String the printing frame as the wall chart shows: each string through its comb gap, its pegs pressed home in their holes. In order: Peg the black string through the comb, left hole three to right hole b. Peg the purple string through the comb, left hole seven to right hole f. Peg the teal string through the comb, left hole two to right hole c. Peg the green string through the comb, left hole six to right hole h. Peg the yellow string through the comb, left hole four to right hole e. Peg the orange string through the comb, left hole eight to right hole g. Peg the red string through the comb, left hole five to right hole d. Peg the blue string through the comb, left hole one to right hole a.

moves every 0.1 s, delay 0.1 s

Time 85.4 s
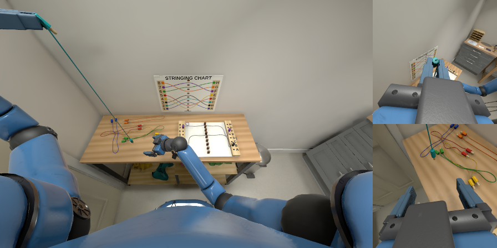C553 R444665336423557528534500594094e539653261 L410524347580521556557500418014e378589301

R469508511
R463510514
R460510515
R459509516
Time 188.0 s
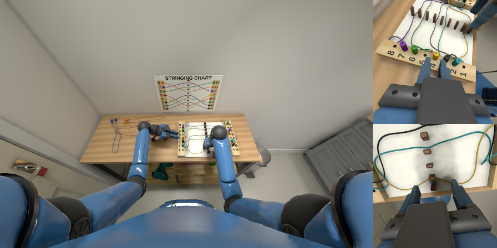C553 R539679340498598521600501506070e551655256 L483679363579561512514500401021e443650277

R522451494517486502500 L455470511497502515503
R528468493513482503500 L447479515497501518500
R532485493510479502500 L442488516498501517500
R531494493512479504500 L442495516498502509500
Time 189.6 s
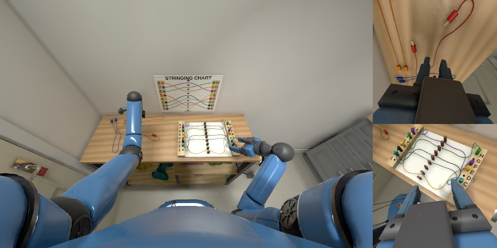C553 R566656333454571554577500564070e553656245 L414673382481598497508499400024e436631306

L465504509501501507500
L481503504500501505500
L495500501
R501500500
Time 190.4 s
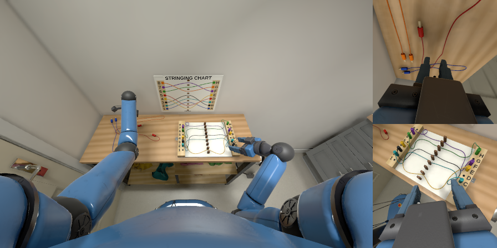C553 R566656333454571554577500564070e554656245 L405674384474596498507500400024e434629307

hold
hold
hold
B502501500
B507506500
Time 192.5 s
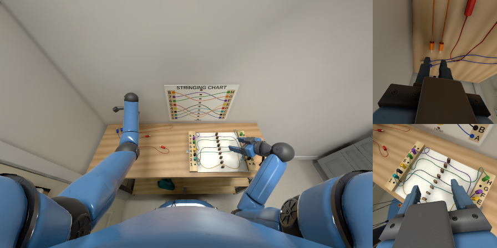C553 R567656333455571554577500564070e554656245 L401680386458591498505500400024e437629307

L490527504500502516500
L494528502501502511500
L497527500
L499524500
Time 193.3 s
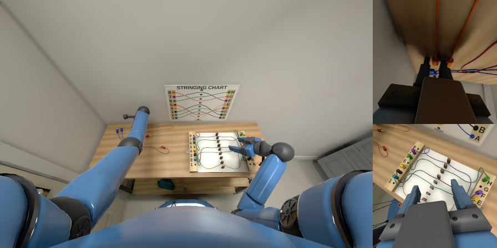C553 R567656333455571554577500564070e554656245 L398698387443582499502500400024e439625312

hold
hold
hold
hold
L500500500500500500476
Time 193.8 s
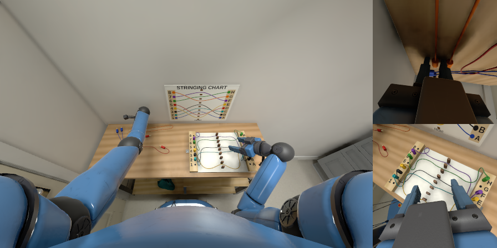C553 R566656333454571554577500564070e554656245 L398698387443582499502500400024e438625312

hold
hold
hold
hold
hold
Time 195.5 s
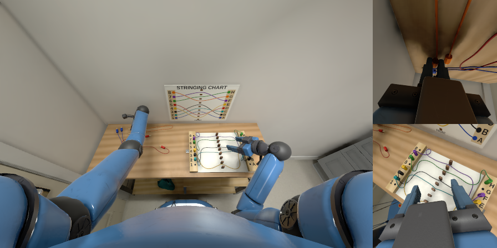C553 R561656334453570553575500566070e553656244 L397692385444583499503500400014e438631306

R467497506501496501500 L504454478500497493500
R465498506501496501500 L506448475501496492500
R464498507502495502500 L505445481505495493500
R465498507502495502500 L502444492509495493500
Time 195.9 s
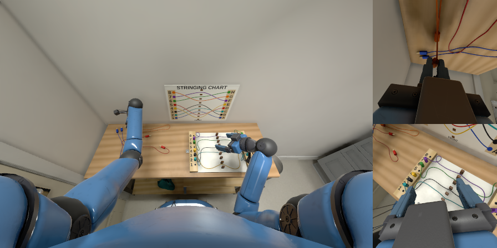C553 R546655338449569551570500571093e553656243 L400671376453588499507503400014e437637299

R465499507501495501500 L498449507515497487500
R465500507501495501500 L494454519520499481500
R464500507501496502500 L494453522523499479500
R464500507501496502500 L496448521524498479500
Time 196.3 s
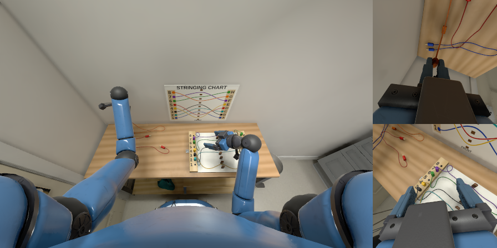C553 R530655341444567548565500576093e553656244 L399649380474594521514525404014e429634302

R465500507501495501500 L502446517523497478500
R466500506501495501500 L508445514521496476500
R466501507501495502500 L512446509518495474500
R465502507501495502500 L515447504516496472500
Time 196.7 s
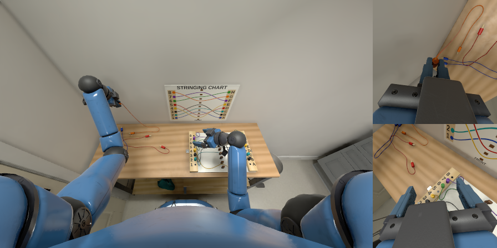C553 R514656344439566545559500580093e553656249 L401625387504586551532547418014e419629304

R465502507501496501500 L518447498513498470500
R465502507501496501500 L519447492509500468500
R465503506501495502500 L519449484505502468500
R465503506501495502500 L517453477503504468500
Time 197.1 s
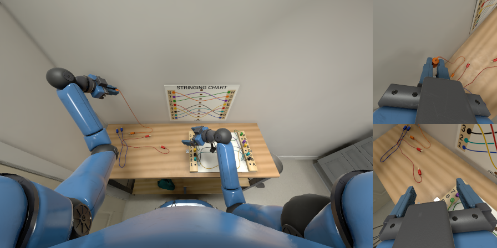C553 R496657348434563541553500585093e551655254 L410599384542564564557537426014e410624304

R466503507501495502500 L513467469500508469500
R466504507501496502500 L507481461498512471500
R465504507501496501500 L501489455498513471500
R465504506501495501500 L497488455498513473500
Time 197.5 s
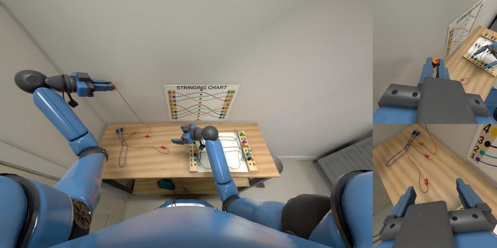C553 R482659351431561538548500588093e547654260 L413589369570543557557514419014e402627295

R466504506501495502500 L498469475498507484500
R466505507501496502500 L501447499497500496500
R467506508501496502500 L504436513498496500500
R468506508500495501500 L504435517500495499500
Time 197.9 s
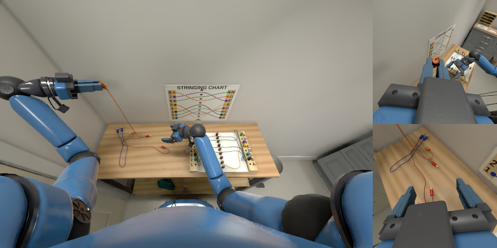C553 R465661355426559533541500591093e542652267 L413568363580531551554500416014e395617300

R470506506500496501500 L502434516502496496500
R472505505501497501500 L499434512504497495500
R476504504501497501500 L498439508504498495500
R481503502500497501500 L500445505503499496500
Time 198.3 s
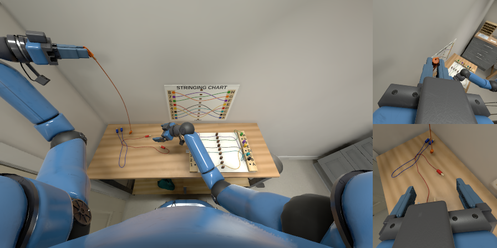C553 R452664357424558529535500594093e536649273 L413540368580524555557500418014e390597309

R490501501 L502453504
L502462503501499498500
L501478501
hold
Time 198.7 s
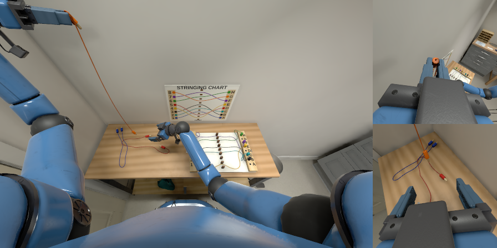C553 R450664357423558527534500594093e535649275 L414524370580521556558500418014e387584312

hold
R500500500
L500500500
hold
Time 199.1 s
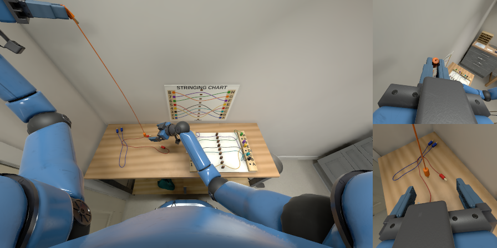C553 R450664358423558527534500594093e535649275 L413524370580521557558500418014e388584312

hold
hold
L501500500
hold
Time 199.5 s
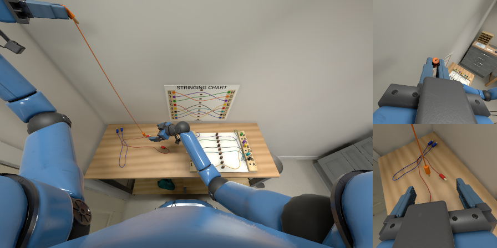C553 R450664358423558527534500594093e535649275 L414524370580521557558500418014e388584312

hold
hold
hold
hold
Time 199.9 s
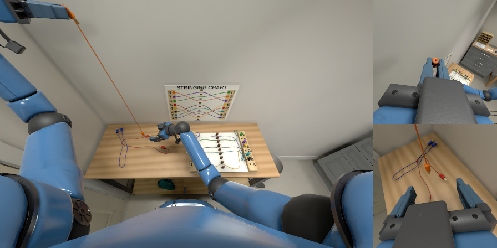C553 R450664358423558527534500594093e535649274 L414524370580521557558500418014e388585312

hold
hold
hold
hold
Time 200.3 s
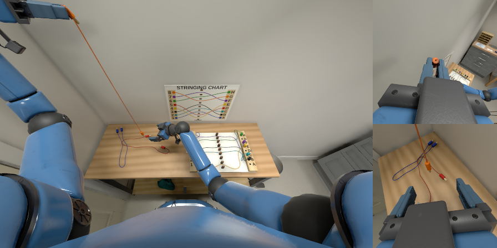C553 R450664358423558527534500594093e535649275 L414524370580521557558500418014e388585312

hold
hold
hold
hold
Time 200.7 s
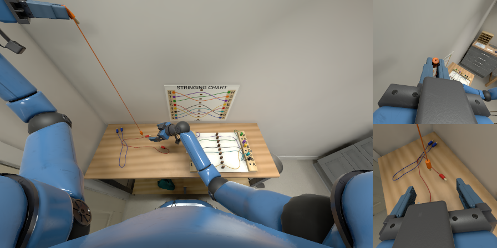C553 R450664358423558527534500594093e535649275 L414524370580521557558500418014e388585312

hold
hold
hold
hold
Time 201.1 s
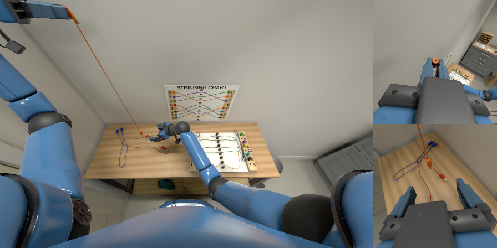C553 R450664358423558527534500594093e535649275 L414524370580521557558500418014e388585312

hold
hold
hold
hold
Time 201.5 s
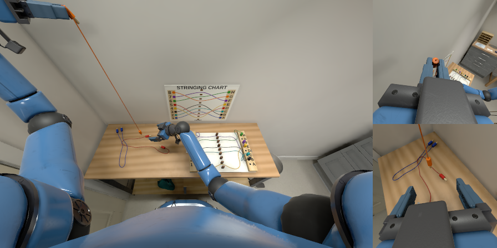C553 R450664358423558527534500594093e535649275 L414524370580521557558500418014e388585312

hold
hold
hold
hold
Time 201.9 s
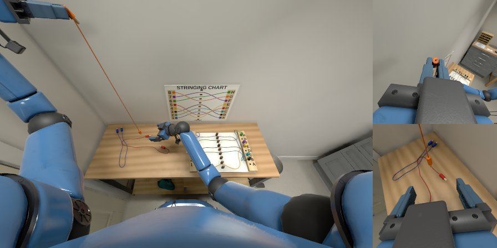C553 R450664358423558527534500594093e535649275 L414524370580521557558500418014e388585312

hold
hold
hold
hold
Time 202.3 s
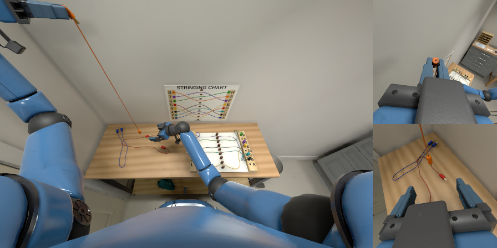C553 R450664358423558527534500594093e535649275 L414524370580521557558500418014e388585312

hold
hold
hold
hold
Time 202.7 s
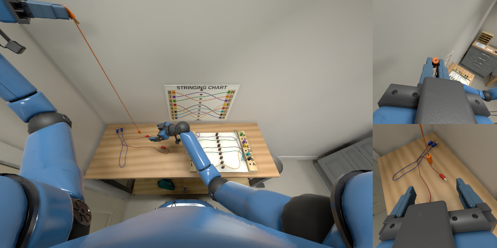C553 R450664358423558527534500594093e535649275 L414524370580521557558500418014e388585312

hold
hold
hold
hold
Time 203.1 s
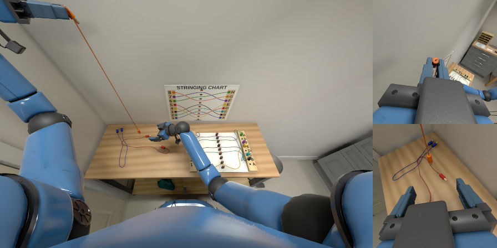C553 R450664358423558527534500594093e535649275 L414524370580521557558500418014e388585312

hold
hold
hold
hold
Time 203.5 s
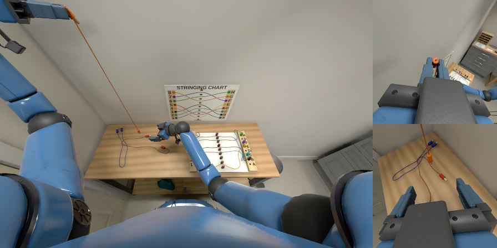C553 R450664358423558527534500594093e535649275 L414524370580521557558500418014e388585312

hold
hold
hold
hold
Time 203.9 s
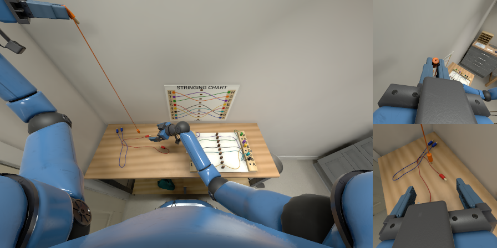C553 R450664358423558527534500594093e535649275 L414524370580521557558500418014e388585312

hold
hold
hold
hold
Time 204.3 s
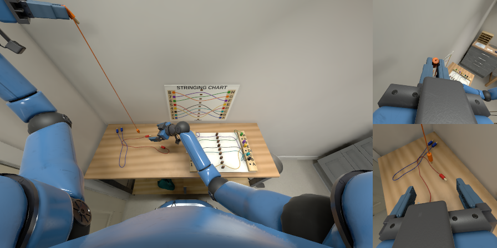C553 R450664358423558527534500594093e535649275 L414524370580521557558500418014e388585312

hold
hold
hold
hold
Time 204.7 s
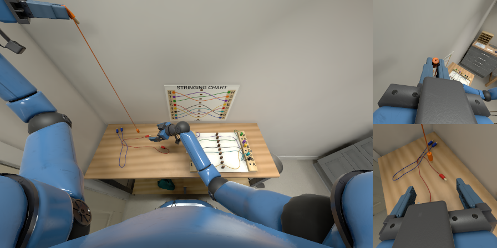C553 R450664358423558527534500594093e535649275 L414524370580521557558500418014e388585312

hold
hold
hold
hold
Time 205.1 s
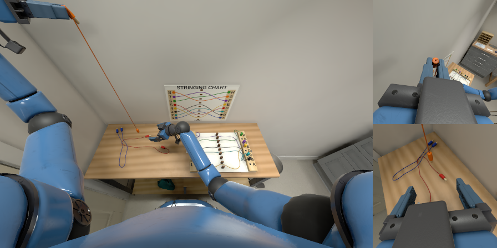C553 R450664358423558527534500594093e535649275 L414524370580521557558500418014e388585312

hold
R490503503501500500469
R479506507
R469507510
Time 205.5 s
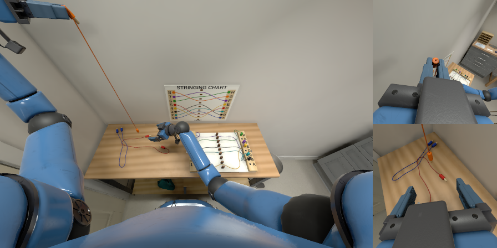C553 R446665359423557528534500594093e532647277 L414524370580521557558500418014e387585312

R463509512
R460510513
R460509514
R464507512
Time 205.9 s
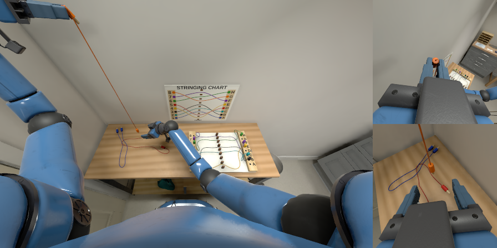C553 R430670364423557528534500594062e522640285 L414524370580521557558500419014e388585312

R470505510
R477503508
R484502506
R492501502
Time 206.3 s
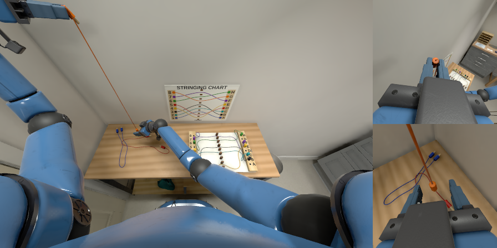C553 R418672369423557528534500594062e513632292 L414524370580521557558500418014e388585312

hold
R500499500
hold
R501499500500500501460
R502500498500500501460
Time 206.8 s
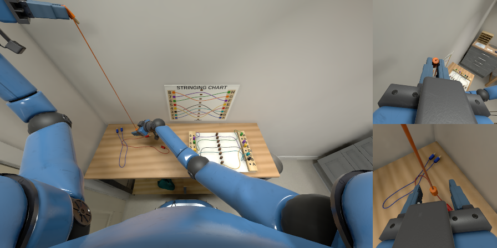C553 R416672369423557528534500594062e513631292 L414524370580521557558500418014e388585312

R503500497500500500460
R502500497
hold
R500500499500500500460
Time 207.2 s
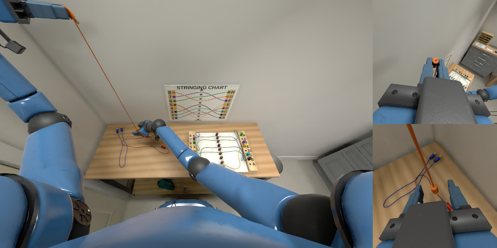C553 R417672368423557528534500594043e514633291 L414524370580521557558500418014e388585312

R500500500500500500464
hold
hold
hold
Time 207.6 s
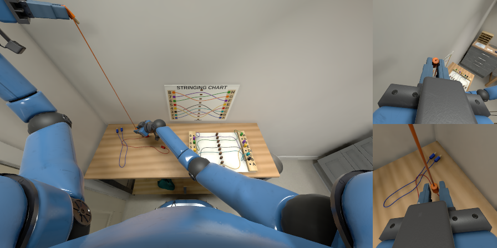C553 R417672368423557528534500594015e514633291 L414524370580521557558500418014e388585312

hold
R510491499500502500500 L505509498500500501500
R522482497500503500500 L510519496499499502500
R534475495500505500500 L516527493498499503500
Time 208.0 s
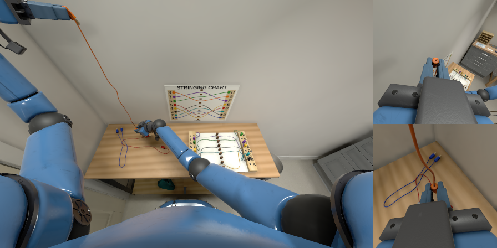C553 R422668368424557530536500593014e518636288 L416528369579522557559500419014e389589312

R544470494500507500500 L521533491497499504500
R553469493499507500500 L524537491497498504500
R557470492499507500500 L527539490497498504500
R560473493500508500500 L527539490497498504500
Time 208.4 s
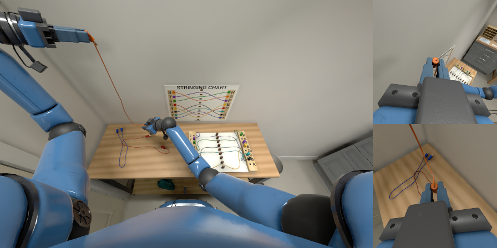C553 R441657365427557537545500589014e529646279 L424542366576528558561500421014e396603311

R562475493500508500500 L527538490496499504500
R564478493500508500500 L528537490496499504500
R564480493500507500500 L528537491497498504500
R565483493500507500500 L529537491
